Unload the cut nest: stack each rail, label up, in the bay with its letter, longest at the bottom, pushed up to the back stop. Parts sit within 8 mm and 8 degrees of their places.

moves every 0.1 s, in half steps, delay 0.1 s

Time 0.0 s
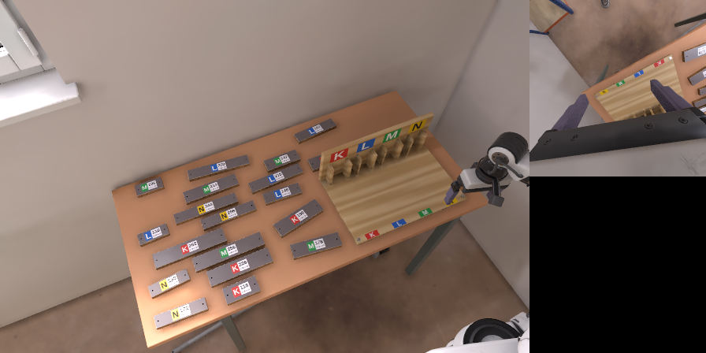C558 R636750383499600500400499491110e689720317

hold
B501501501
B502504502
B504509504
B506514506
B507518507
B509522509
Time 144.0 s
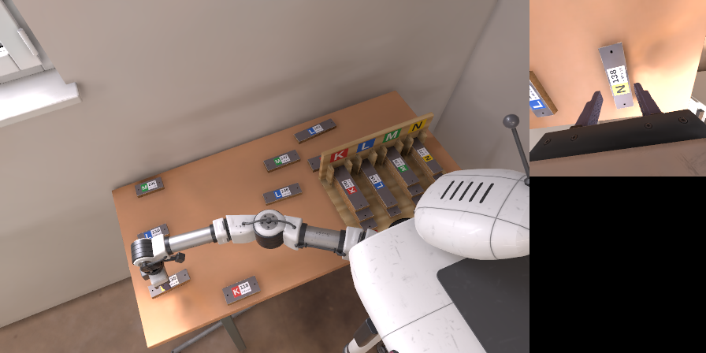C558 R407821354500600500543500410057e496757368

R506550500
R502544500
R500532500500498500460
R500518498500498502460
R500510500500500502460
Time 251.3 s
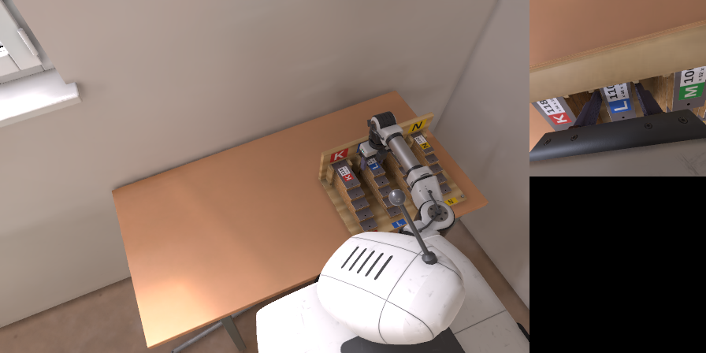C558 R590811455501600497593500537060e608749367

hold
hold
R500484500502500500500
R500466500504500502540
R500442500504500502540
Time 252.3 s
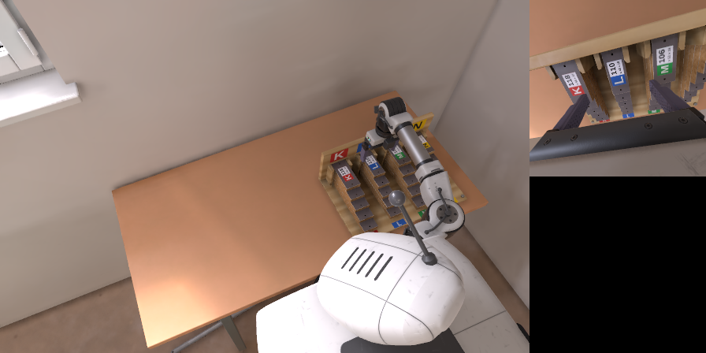C558 R591788451500600501593500537110e610740363

R517462458
R510476472498500500500
R506490488
hold
hold
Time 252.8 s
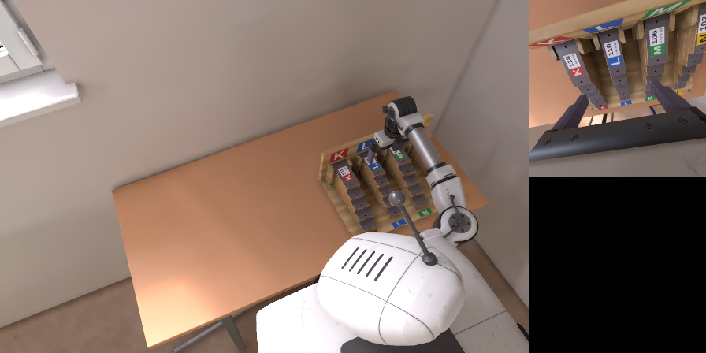C558 R595780443500600500593500537110e614735355

hold
hold
hold
hold
R500500498
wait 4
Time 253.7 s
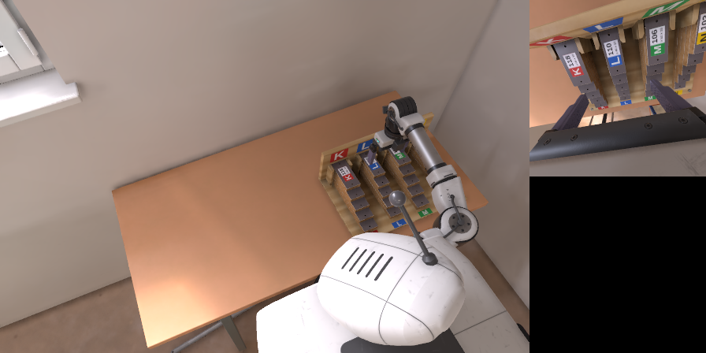C558 R595780443500600500593500537110e614735355

hold
hold
hold
hold
hold
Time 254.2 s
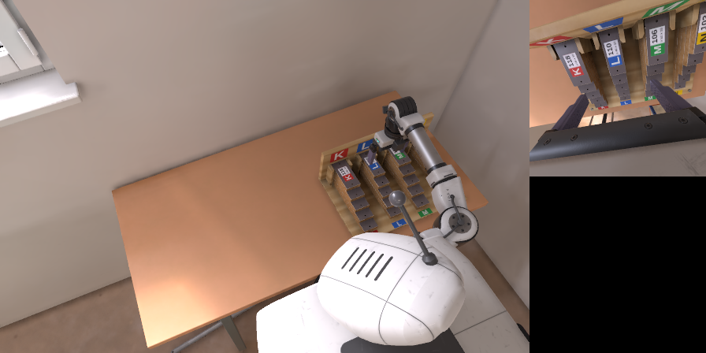C558 R595780443500600500593500537110e614735355

done
